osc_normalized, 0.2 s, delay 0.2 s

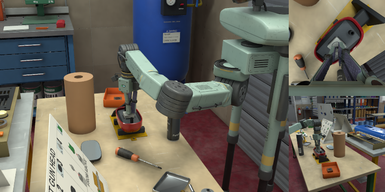R 593 -145 95, 0 0 -100, -69 -72 0, 7. Base. Camera 805 1086 690, -20 -90 -39, -98 21 1

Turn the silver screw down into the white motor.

[0.009, 0.004, 0.000, -0.001, 0.002, -0.548, 0.90, 0.000, 0.000, 0.000]
